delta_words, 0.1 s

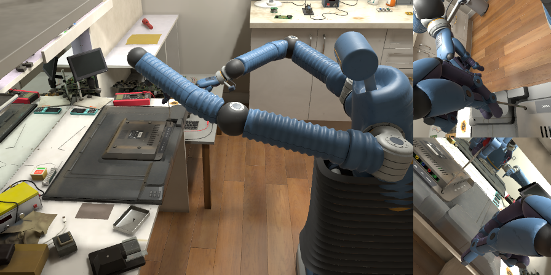R -60 866 1713, -35 94 -2, -94 -35 -4, 1, tips 17 30 144, 15 57 142, 6 34 82, -9 31 70. L -206 782 1602, -10 98 15, -90 -2 -44, 0, tips 17 -51 142, 24 -37 140, 6 -47 143, -9 -36 58. Camera 952, -1 52 85, 100 3 0

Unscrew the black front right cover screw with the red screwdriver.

R right 0 open 1t498496500i500500500m500501500r500500499 L right 2 down 1 near 4 tipaway 1 ccw 9t501476491i494510495m498521489r500500501
